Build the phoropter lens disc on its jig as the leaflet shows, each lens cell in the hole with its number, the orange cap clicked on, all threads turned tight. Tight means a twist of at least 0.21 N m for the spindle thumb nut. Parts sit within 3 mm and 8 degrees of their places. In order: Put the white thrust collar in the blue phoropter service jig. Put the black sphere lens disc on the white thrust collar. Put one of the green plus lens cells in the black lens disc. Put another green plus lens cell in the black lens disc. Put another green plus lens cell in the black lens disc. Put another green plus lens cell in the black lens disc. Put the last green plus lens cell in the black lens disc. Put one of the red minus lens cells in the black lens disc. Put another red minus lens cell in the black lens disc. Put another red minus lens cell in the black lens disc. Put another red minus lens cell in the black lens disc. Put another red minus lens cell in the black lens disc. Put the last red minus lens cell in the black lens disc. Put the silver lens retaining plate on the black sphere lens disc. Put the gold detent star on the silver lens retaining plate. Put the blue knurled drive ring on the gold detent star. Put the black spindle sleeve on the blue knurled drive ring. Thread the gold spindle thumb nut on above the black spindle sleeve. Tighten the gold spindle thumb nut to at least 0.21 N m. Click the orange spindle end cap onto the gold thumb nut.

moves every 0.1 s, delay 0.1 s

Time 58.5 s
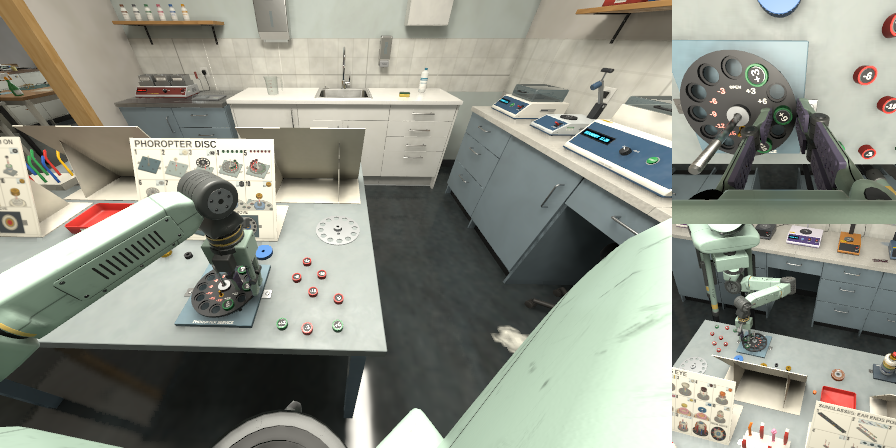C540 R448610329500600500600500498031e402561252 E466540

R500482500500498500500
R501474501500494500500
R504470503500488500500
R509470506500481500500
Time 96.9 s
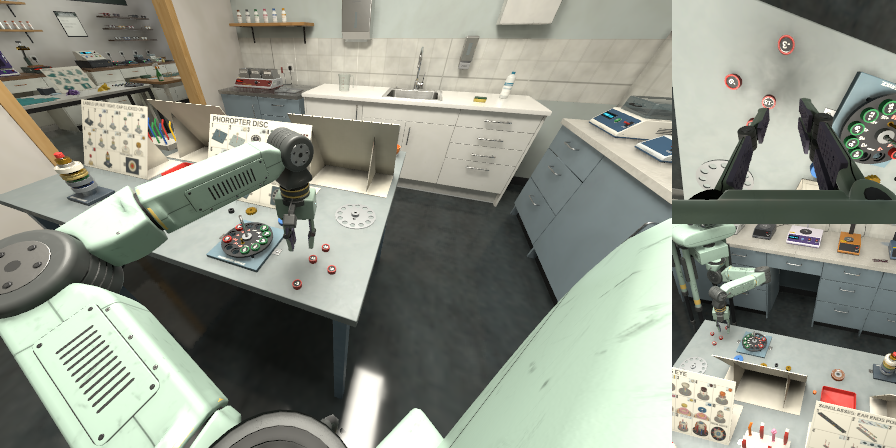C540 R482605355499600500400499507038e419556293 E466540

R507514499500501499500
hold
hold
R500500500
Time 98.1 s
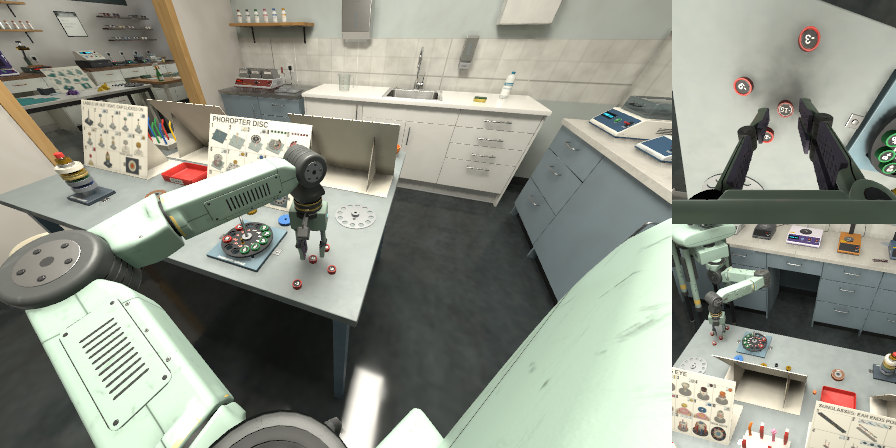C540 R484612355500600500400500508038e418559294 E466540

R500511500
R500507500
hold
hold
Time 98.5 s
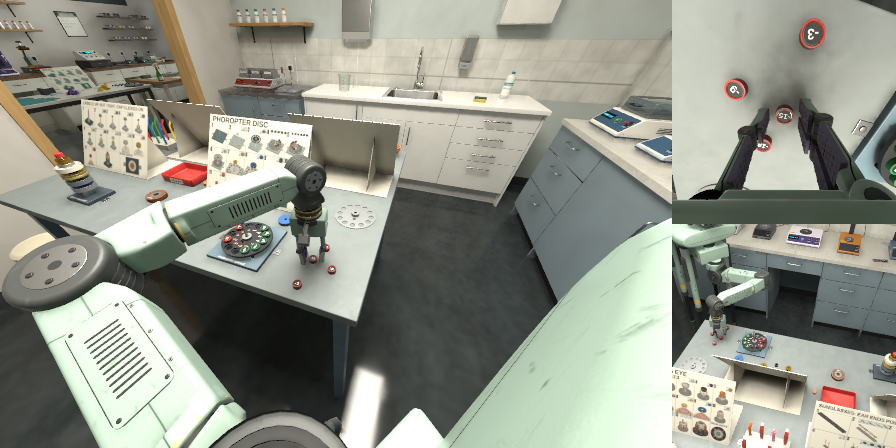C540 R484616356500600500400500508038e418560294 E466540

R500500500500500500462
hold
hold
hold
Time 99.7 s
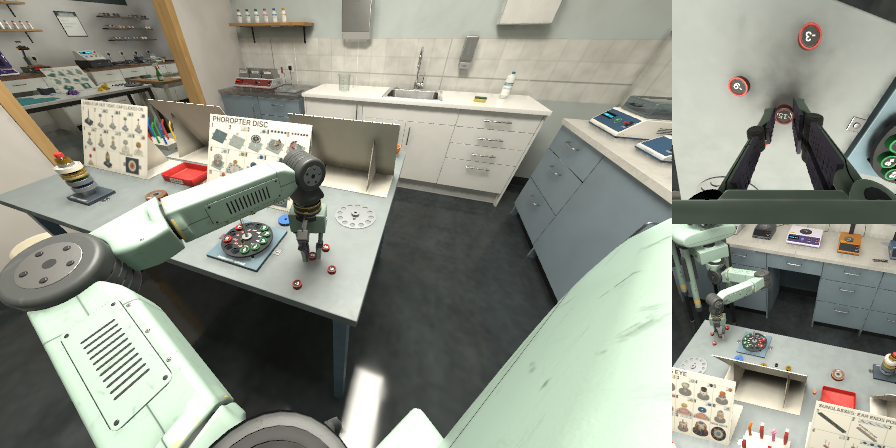C540 R482609356500600500400500505022e418557293 E466540

R469468503500488500500
R463472503500486500500
R458477503500484500500
R458481502500484501500e493488479
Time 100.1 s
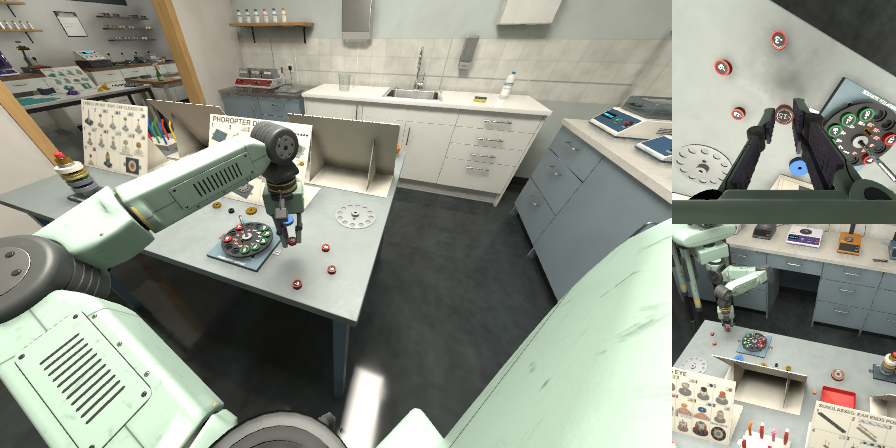C540 R467597357501600500401501485022e415552285 E466540

R455484501500483501500e493489479
R455487501500483500500e493494481
R453491502500483500500e494496483
R454495503500483501500
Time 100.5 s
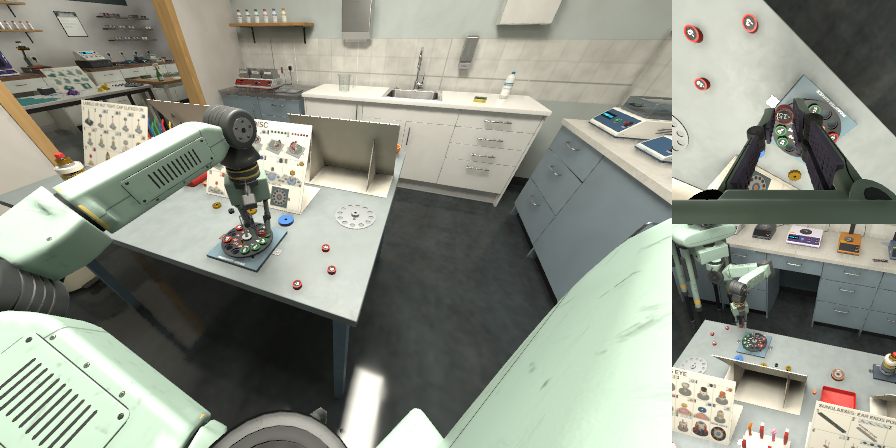C540 R448591358501600500408501460022e412549277 E466540

R453500505500484501500
R455506508500485501500
R462516510500487500500
R469522511500490501500
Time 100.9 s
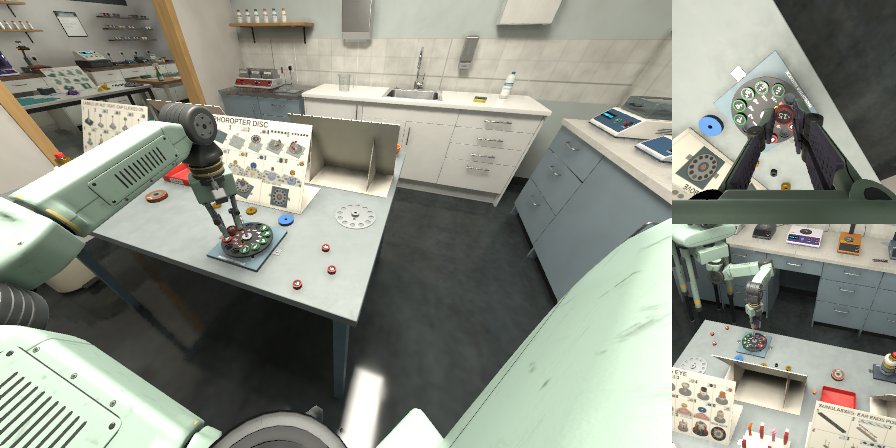C540 R428594361501600500420501440022e410551274 E466540

R482520508500494501500
R494515504501497501500
R500508501
R500502500500500500500
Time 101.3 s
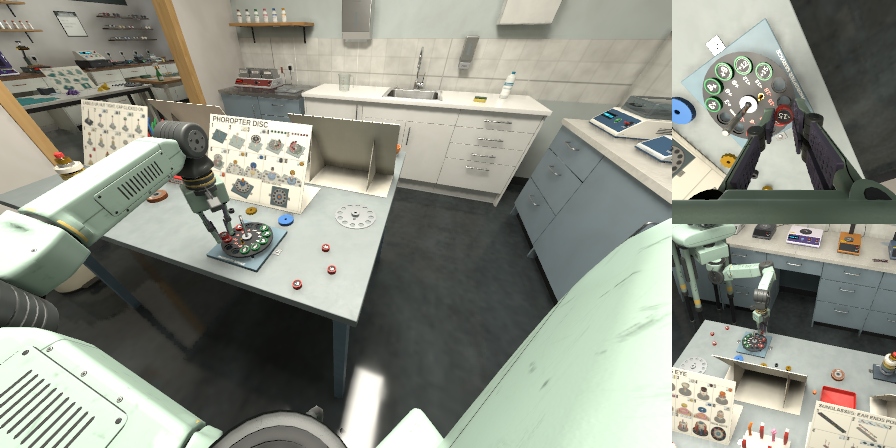C540 R424601363500600500424500436022e410554275 E466540

hold
hold
R501500500
hold
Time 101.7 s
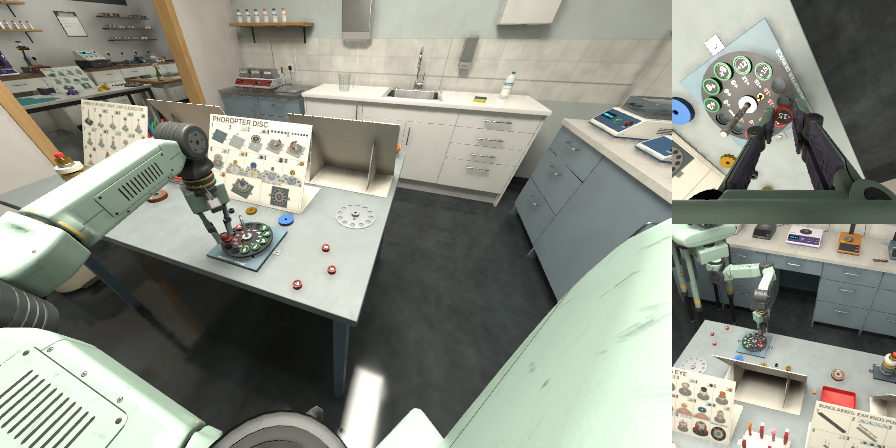C540 R424601363500600500424500436022e410554275 E466540

hold
hold
R501507500
R501514499
R501519499
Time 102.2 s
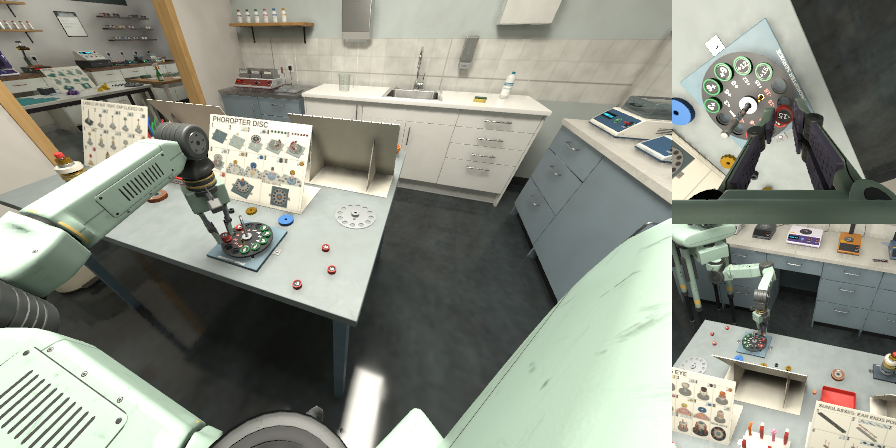C540 R424603363500600500423500436022e409555275 E466540

R500519499
R500515499
R500509500
R500504500
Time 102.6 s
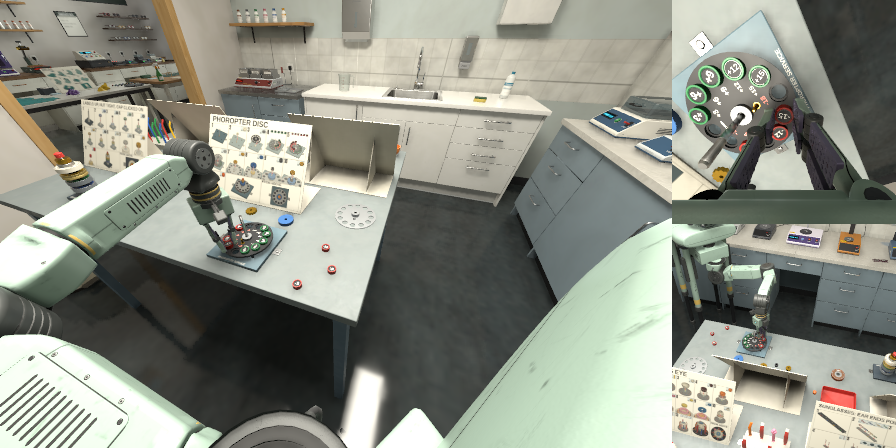C540 R424609363500600500424500436022e408558274 E466540

hold
hold
R500501500500500500510
R500501500500500500508
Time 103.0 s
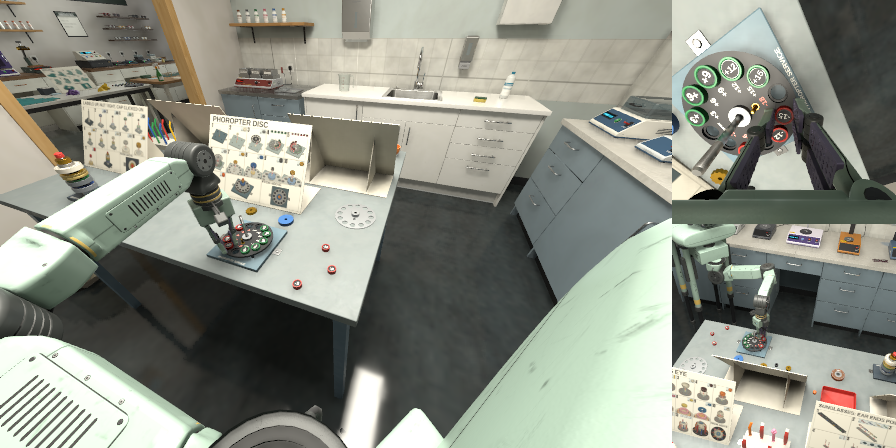C540 R424610363500600500424500436023e408558274 E466540

hold
hold
R500497500500500500508
R500489500
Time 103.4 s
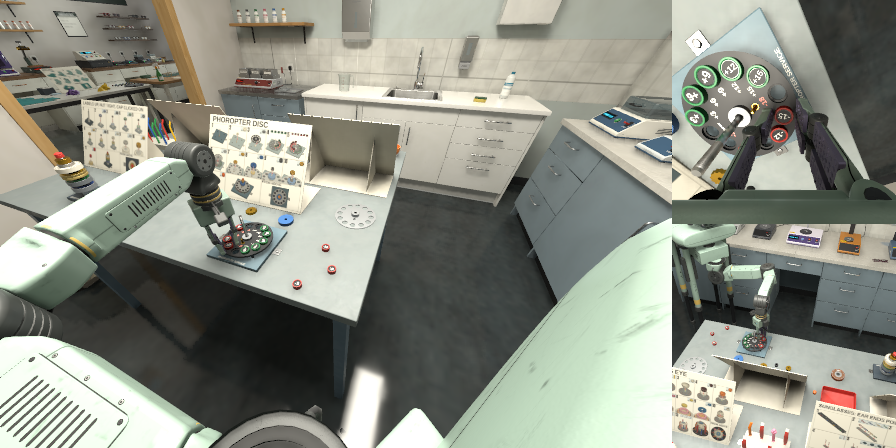C540 R424610362500600500424500436032e408558274 E466540

R503478498
R507470493
R516471484
R528476474
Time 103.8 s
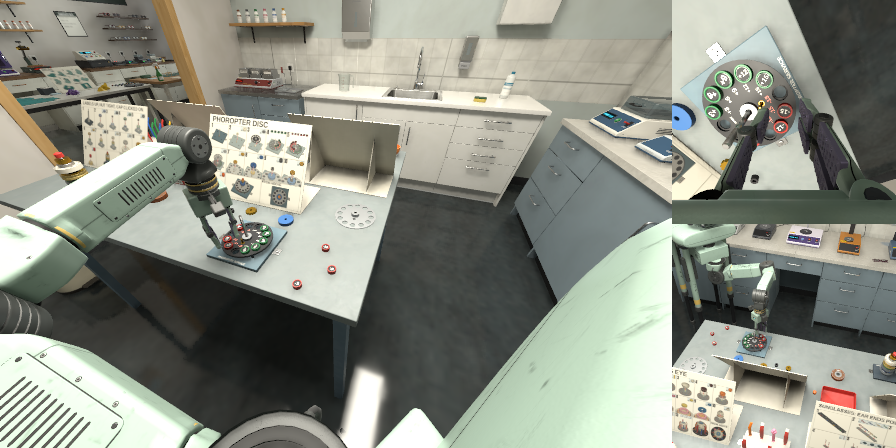C540 R427599359500600500424500436038e409553272 E466540

R540483470
R546490471
R551497475
R553505480
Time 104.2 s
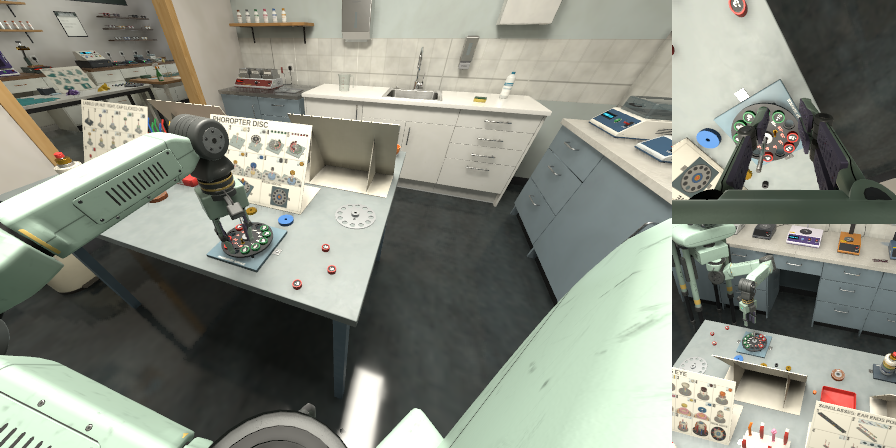C540 R446594347499600501424500436038e409548266 E466540

R553512482
R550517481e504496508
R546522480
R541526480
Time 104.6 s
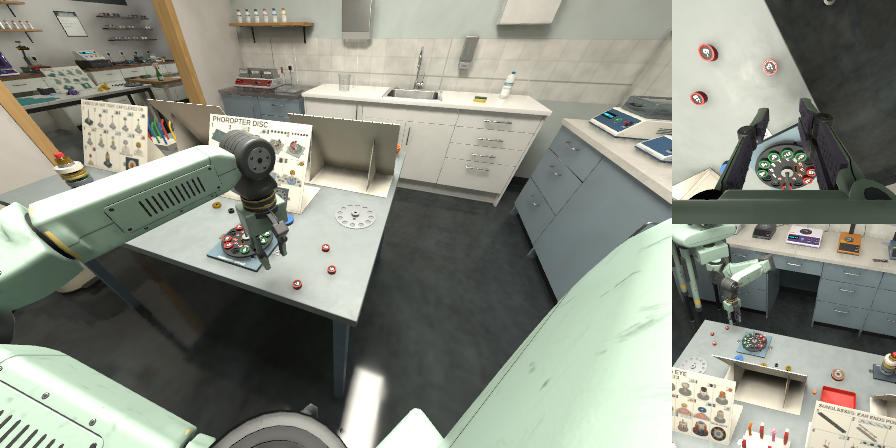C540 R468601339499600500424499435038e410546270 E466540

R530526485
R517522492
R507514497
hold
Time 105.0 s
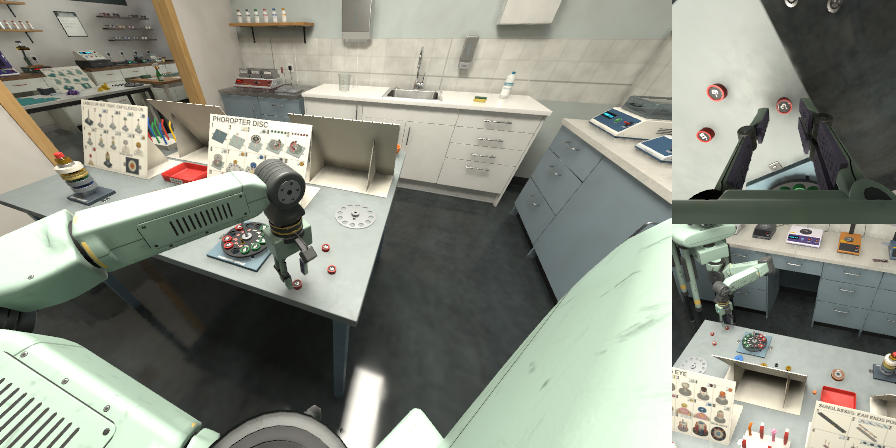C540 R476610335499600500424500435038e411548273 E466540

hold
hold
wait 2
R499500500
hold
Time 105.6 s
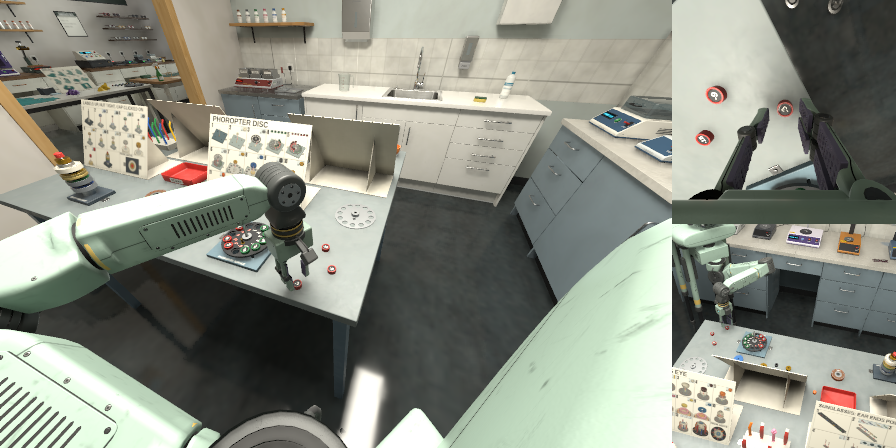C540 R476610335500600500424500436038e410549272 E466540

hold
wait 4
R500507501
R499512501500499500500
R499514500
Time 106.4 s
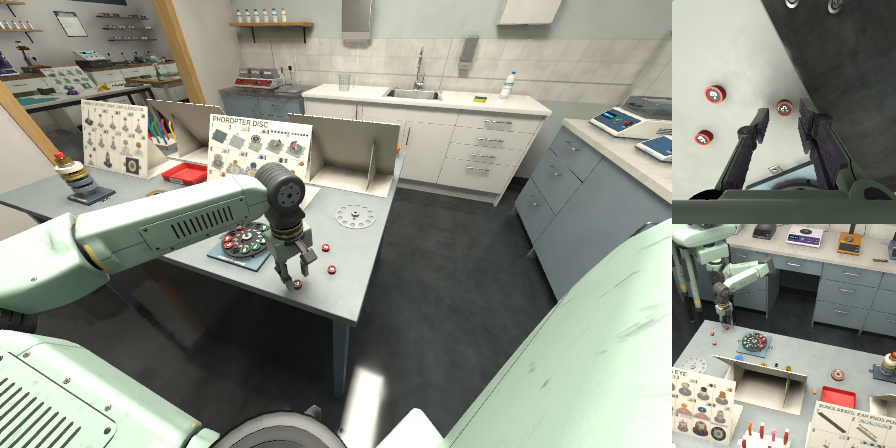C540 R476612335500600500424500435038e410550273 E466540

R500512500
R500507500
hold
hold
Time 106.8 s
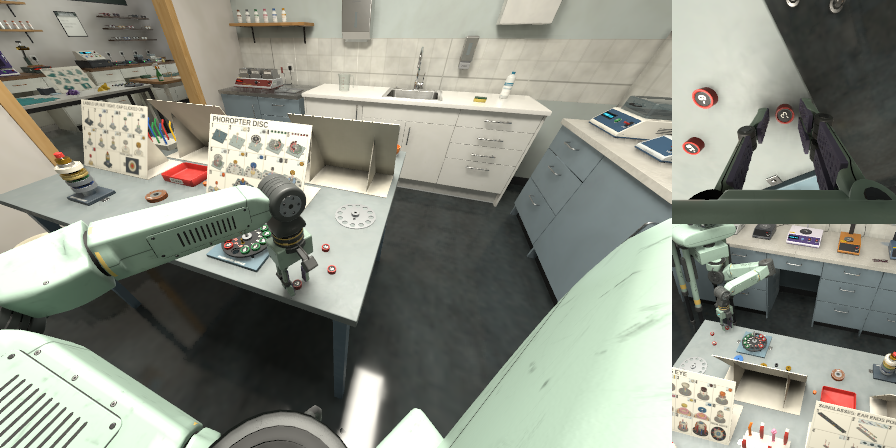C540 R476616335500600500424500435038e410551273 E466540

R500500500500500500462
R500500500
hold
hold
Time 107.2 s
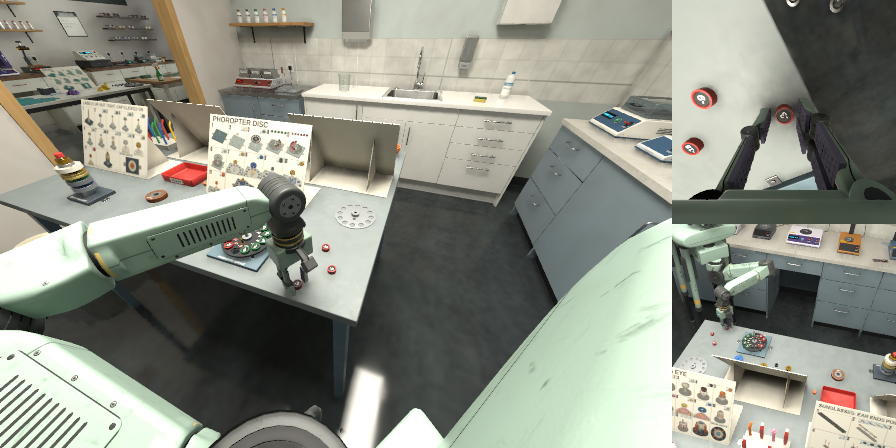C540 R476616335500600500424500435025e410551273 E466540

hold
hold
hold
hold
R500493500500498500500
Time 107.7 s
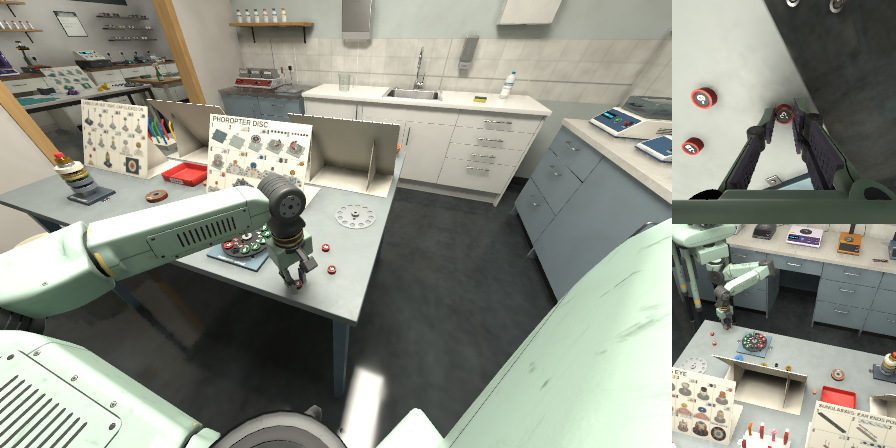C540 R476616335500600500424500435022e410551273 E466540

R499486502500494500500
R497478506500485500500
R495474511500476500500e502496503
R492475515500469500500e503498506
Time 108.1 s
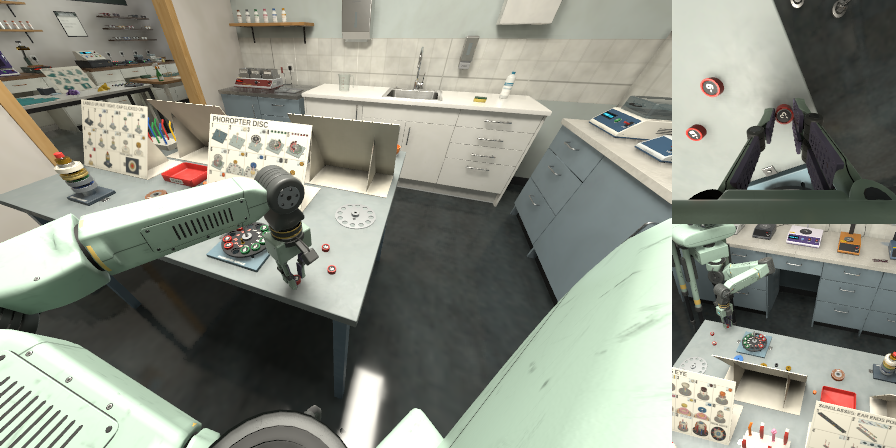C540 R475609336500600500436500424022e411548273 E466540

R491479518500466500500e506490505
R491481520500464500500e505496508
R491483520500464500500e505498510
R490487519500464500500e506491506
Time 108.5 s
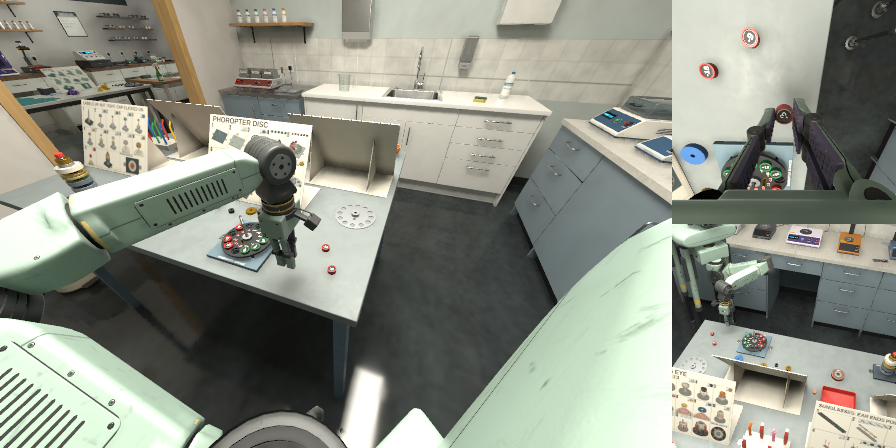C540 R471599344500600500482500402022e413546276 E466540

R490487519500462501500e505497509
R491488519501462501500e504500509
R490490519501463500500
R490490518500462500500e507492506
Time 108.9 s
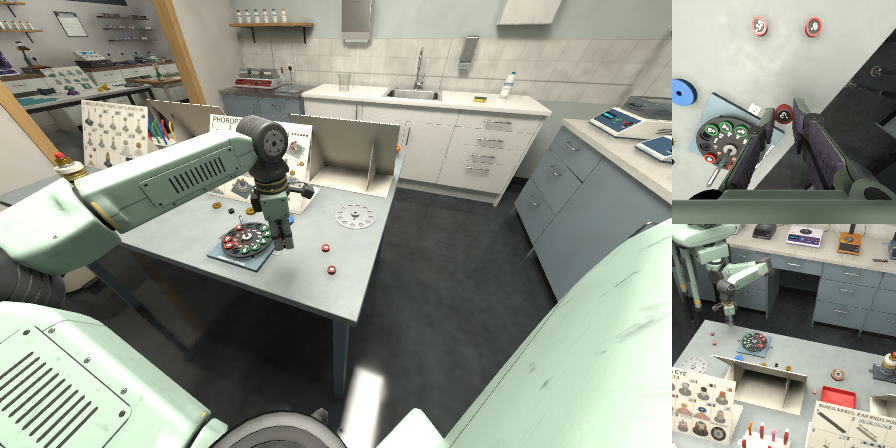C540 R467594353500600500537500407022e416544280 E466540

R490491518500462500500e505500510
R490493519500462501500e505499509
R490493519501461501500
R490493518501462500500e506499509
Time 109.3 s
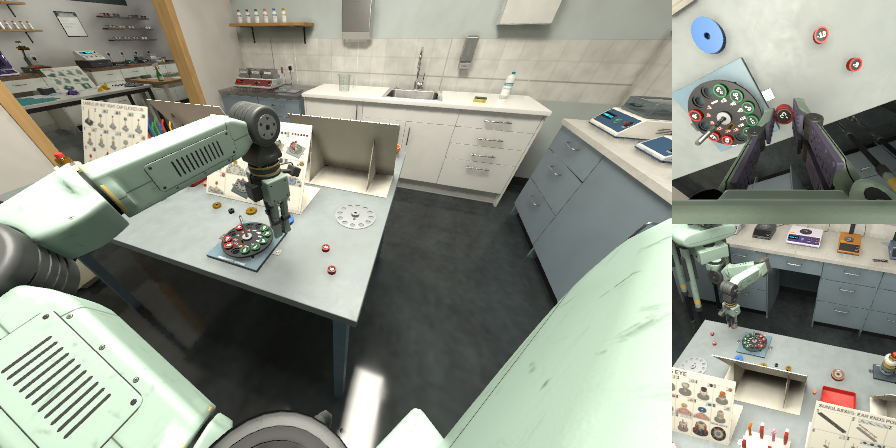C540 R462591361500600499582499443022e419542284 E466540

R489494518501462500500e504504511
R488496518500462500500
R488496519500462501500
R487496519500461501500
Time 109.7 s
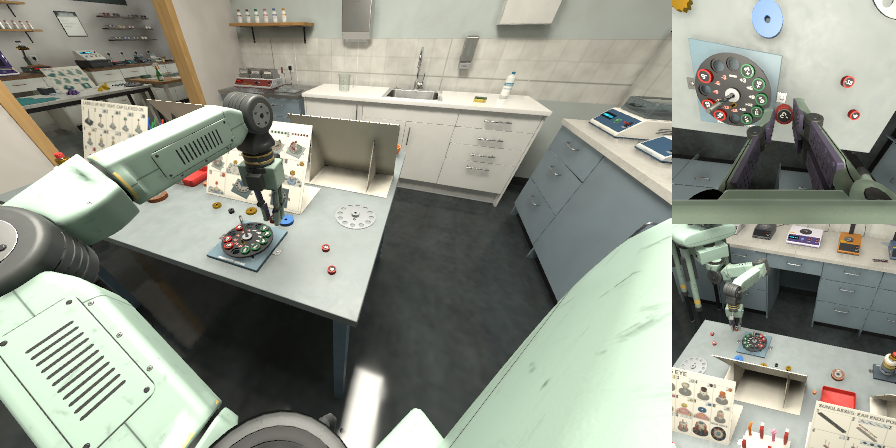C540 R457588369500600500600500497022e422541288 E466540

R487497518501462500500e506501510
R486499518501462500500e504508512
R484500518500462500500e506505512
R483502516500462501500e507500510
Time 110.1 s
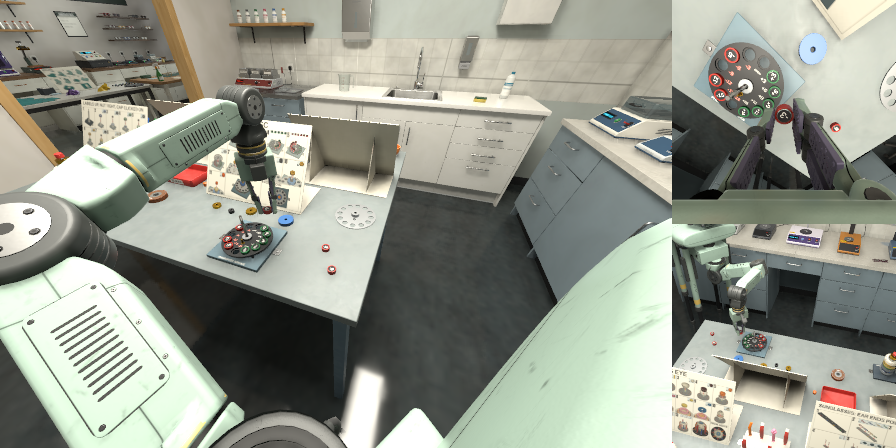C540 R451587377501600500585500552022e424542293 E466540

R482504515501463501500e505499506
R480506514501463500500
R478508511500464500500
R477512509500464500500
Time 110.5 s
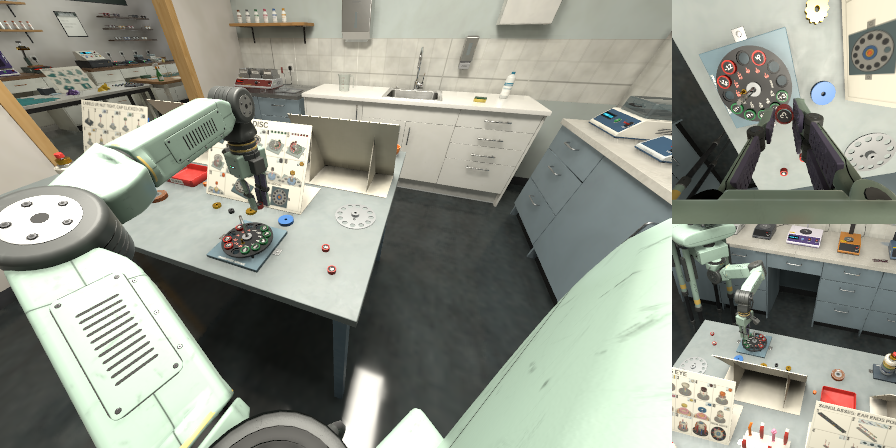C540 R443589383501600500544500590022e426543296 E466540

R478515507501467501500
R480518504501470501500
R482521502500473500500
R489518501500481500500
